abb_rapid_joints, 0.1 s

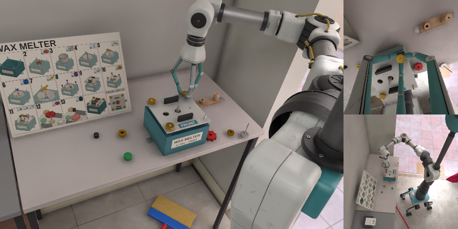R joints 93 71 -91 99 -91 89 10, 495 -358 124, 0 0 -100, -95 -32 0, 22, tips 0 -17 199, 16 8 200, -14 10 199. Torso joints 317. Base. Camera 0 390 753, 45 -63 -64, -74 -66 13
MoveAbsJ [93.4,70.6,-90.7,99.4,-90.5,89.2,10.2], vmax, fine, tool0;
g_MoveTo 22.0;
Set_thumb [0.0,-17.2,198.9];
Set_index [15.7,8.0,199.6];
Set_middle [-14.4,9.7,198.9];
Set_torso [316.8];
Set_base [0.0,0.0,0.0];

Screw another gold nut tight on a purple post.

MoveAbsJ [92.9,70.6,-89.9,99.4,-90.6,89.6,31.1], vmax, fine, tool0;
g_MoveTo 6.9;
Set_thumb [0.0,-5.3,195.8];
Set_index [-2.3,0.0,192.6];
Set_middle [-1.4,-1.3,192.8];
Set_base [0.0,0.1,0.0];
